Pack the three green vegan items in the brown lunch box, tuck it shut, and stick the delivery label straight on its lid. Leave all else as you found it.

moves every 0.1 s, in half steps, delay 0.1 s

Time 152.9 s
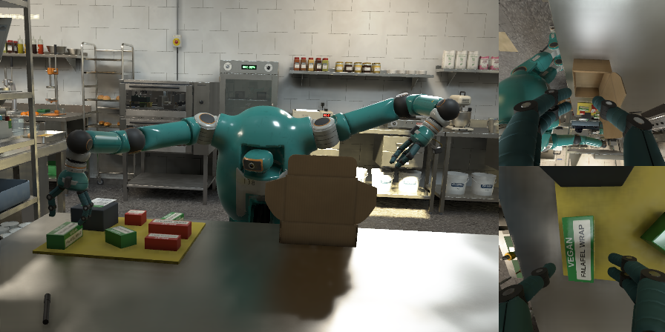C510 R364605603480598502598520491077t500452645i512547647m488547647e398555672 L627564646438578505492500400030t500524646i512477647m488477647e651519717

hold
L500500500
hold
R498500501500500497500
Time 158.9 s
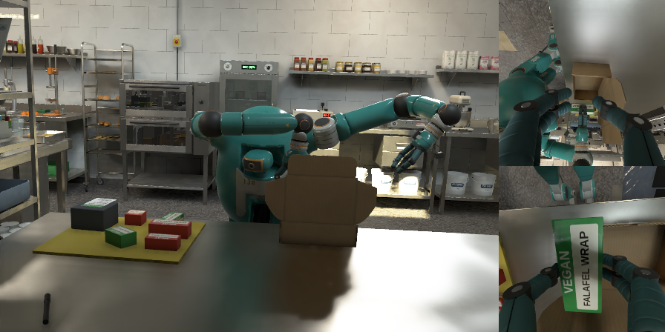C510 R541591647489599502599511492050t500466645i512533647m488533647e471536648 L628567646438578504493500400030t500524646i512477647m488477647e651519717

R597502466
R574506476
R547508483
R522506489e524496512
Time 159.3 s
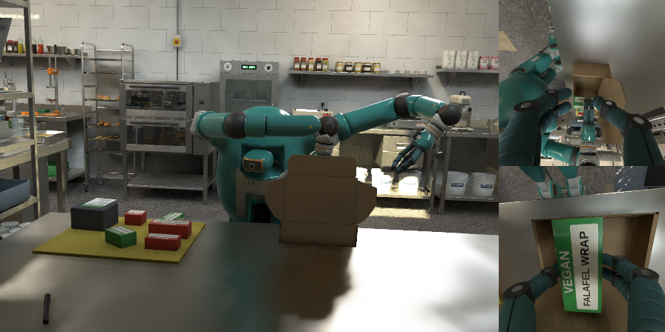C510 R559592642489599502599511492050t500466645i512533647m488533647e492537654 L628567646438578504493500400030t500524646i512477647m488477647e651519717

hold
hold
hold
R503514490
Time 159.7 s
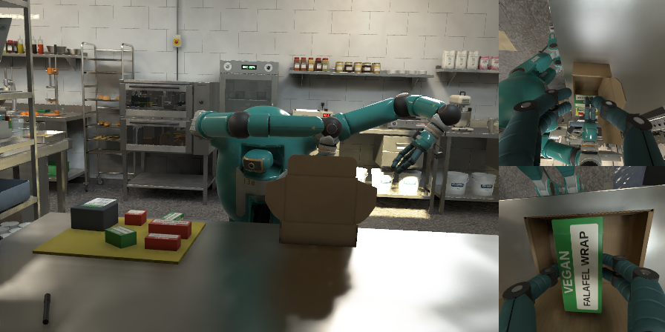C510 R561593640490599501599510492050t500466645i512533647m488533647e495536656 L628567646438578504493500400030t500524646i512477647m488477647e651519717

R508532484500502500500
R506550488
R504560495
R500566497
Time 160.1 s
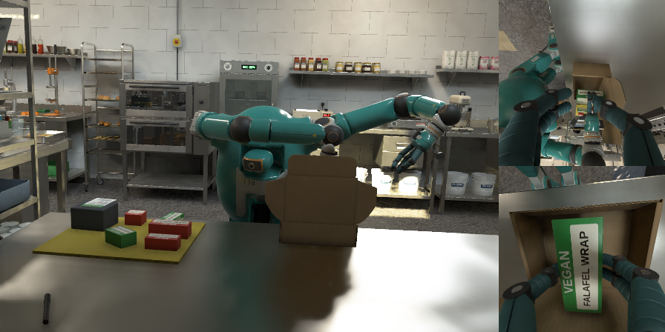C510 R562601638489599501599511491050t500466645i512533647m488533647e496540656 L628567646438578504493500400030t500524646i512477647m488477647e651519717

R500564500
R500560500
R501554502
R500542500
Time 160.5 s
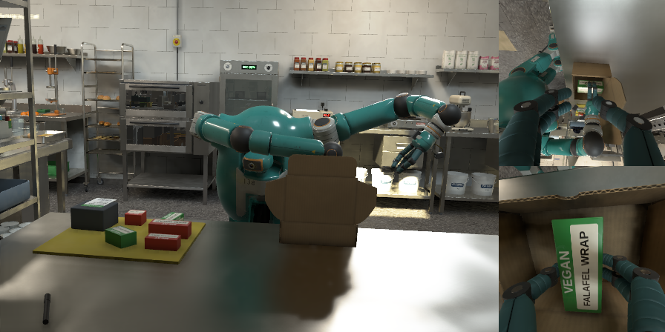C510 R562615638489599501599511491050t500466645i512533647m488533647e497549657 L628567646438578504493500400030t500524646i512477647m488477647e651519717

R500530500t500508498i500494499m500494499
R500516500t500503500i500498500m500498500
Rt500499500i500501500m500501500
Rt500498500i500502500m500502500
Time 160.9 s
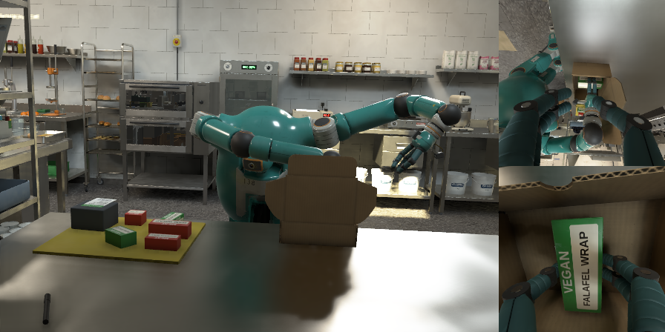C510 R562620638489599501599511491051t500465646i512534647m488534647e497553657 L628567646438578504493500400030t500524646i512477647m488477647e651519717

Rt500497500i500503500m500503500
Rt500497500i500504500m500504500
hold
hold
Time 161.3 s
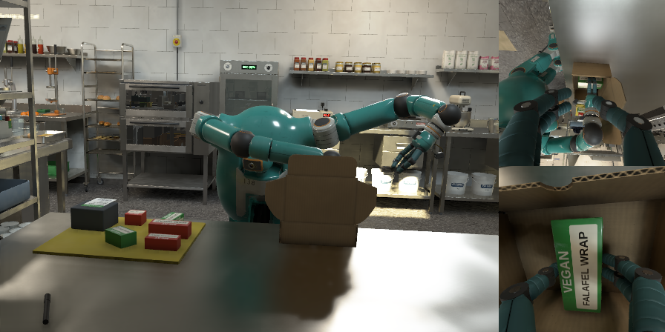C510 R562620638489599501599511491058t500462646i512537647m488537647e497553657 L628567646438578504493500400030t500524646i512477647m488477647e651519717

hold
hold
R500474500e498478497
R497446500e492462493
R484422502500496500500e478452487
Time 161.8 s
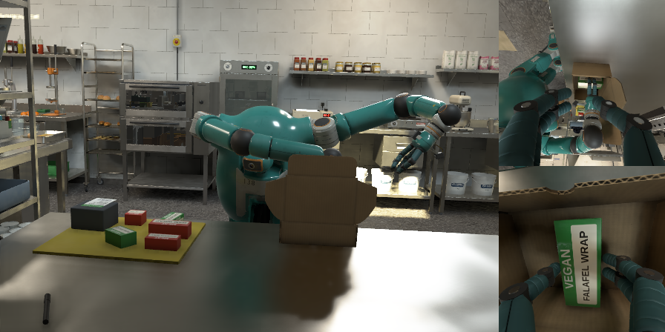C510 R562616638489599501599511491060t500461646i512538647m488538647e497551657 L628567646438578505493500400030t500524646i512477647m488477647e651519717

R468414504502490499500t500496500i500504500m500504500e460450479
R440424506502482499500t500487500i500512500m500512500
R417448509502474499500t500480500i500520500m500520500
R401472510502470499500t500476500i500525500m500525500
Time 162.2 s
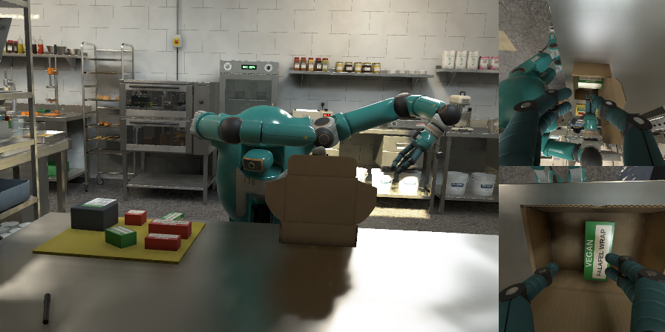C510 R553600639490600500600510501075t500453646i512545647m488545647e488541652 L628567646438578504493500400030t500524646i512477647m488477647e651518717

R395488512503468498500t500484500i500519499m500519499
R393498513504466499500t500489499i500511499m500511499
R392500512504466499500t500494499e391498490
R392502512503468500500
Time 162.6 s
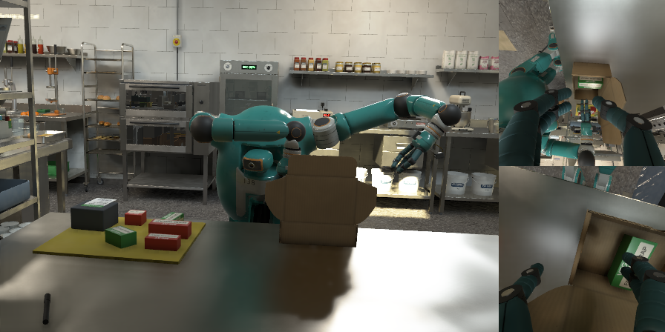C510 R531597642492600499596508525117t500433646i512567647m488567647e464540647 L628567646438578504493500400030t500524646i512477647m488477647e651518717

R394502511502468499500t500499500
R395500512503466498500
R395500512504468499500
R394500511503468500500
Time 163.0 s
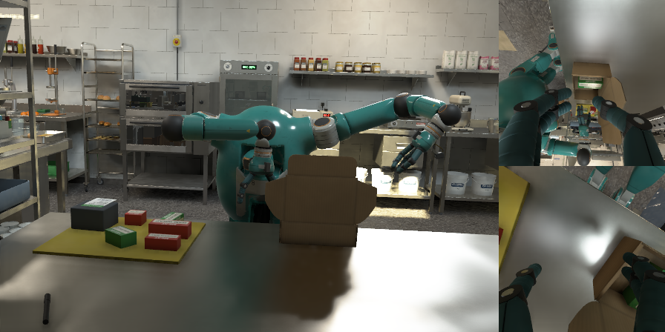C510 R508598645495600498587506548120t500430645i512568647m488568647e440540649 L628567646437578504493500400030t500524646i512477647m488477647e651518717

R394500511502466499500
R394500511503466498500e392494552
R395500512504468499500e398490560
R395500512502468499500
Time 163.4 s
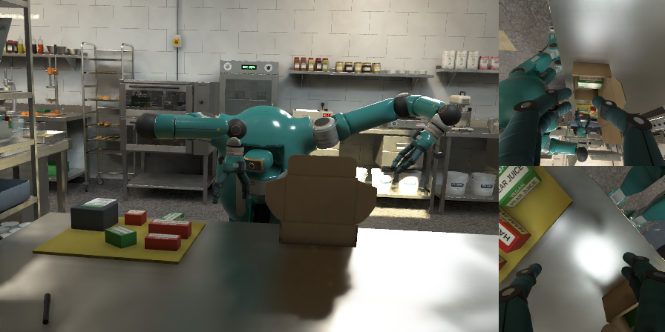C510 R485598648496600498573504568120t500431646i512568647m488568647e416540658 L628567646438578504493500400030t500524646i512477647m488477647e651519717

R395500512502466499500
R394500511502466499500
R394500511503468498500
R395500512503468498500
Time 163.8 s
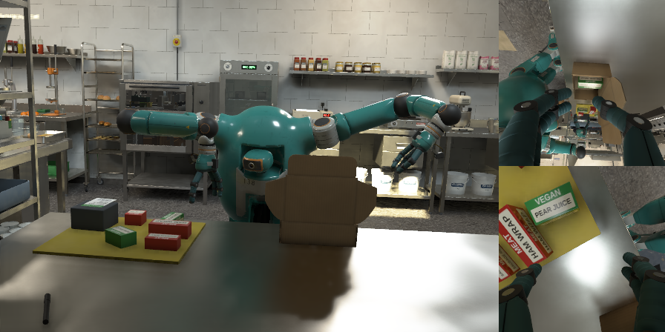C510 R462598651498600498554502584120t500431646i512568647m488568647e395538676 L628567646437578504493500400030t500524646i512477647m488477647e651519717

R397504511502466499500
R403516509502468499500
R414530508502472499500
R445542506502482499500
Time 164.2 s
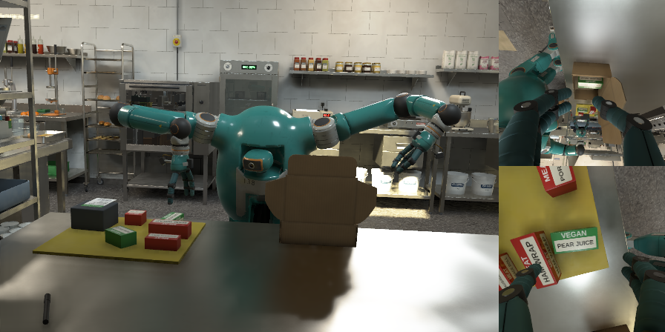C510 R440600654500600500533500594120t500431646i512568647m488568647e383534698 L628567646438578504493500400030t500524646i512477647m488477647e651519717

R480544503
R497530500
hold
R500500500498500501500
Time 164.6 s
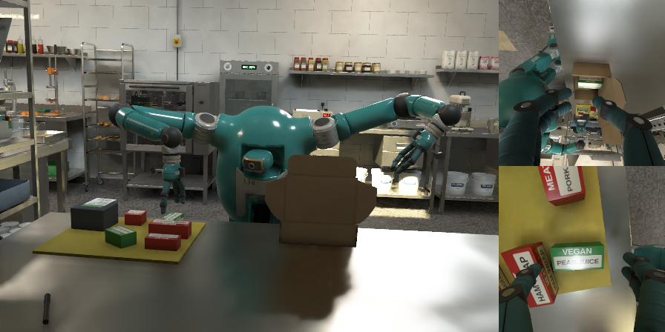C510 R435607655500600500528500596120t500431646i512568647m488568647e381535704 L628567646438578504493500400030t500524646i512477647m488477647e651519717

hold
hold
R498514501
R496530501e500502497
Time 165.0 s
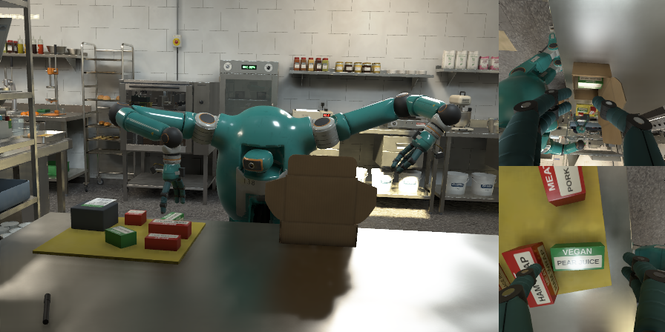C510 R435607655500600500528500596120t500431646i512568647m488568647e381535704 L628567646438578504493500400030t500524646i512477647m488477647e651519717

R497540500
R499538498500502500500t500505500i500496500m500496500
R500538500t500506500i500495500m500495500
R500530500i500495500m500495500
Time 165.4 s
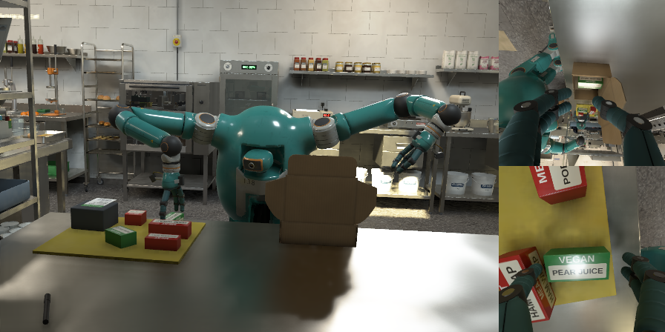C510 R435615655500600500529500596115t500433646i512566647m488566647e381537702 L628567646438578504493500400030t500524646i512477647m488477647e651519717

R500516500t500503500i500495500m500495500
R501506502t500497500i500495500m500495500
Ri500495500m500495500
Ri500495500m500495500
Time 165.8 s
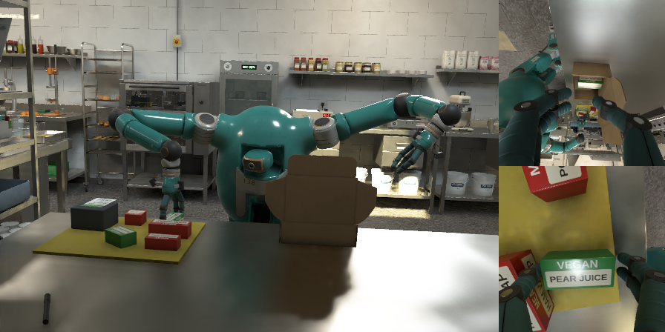C510 R435619655500600500529500596107t500435646i512559647m488559647e381539702 L628567646438578504493500400030t500524646i512477647m488477647e651519717

Ri500495500m500495500
Ri500495500m500495500
Ri500495500m500495500
Ri500495500m500495500
Ri500495500m500495500
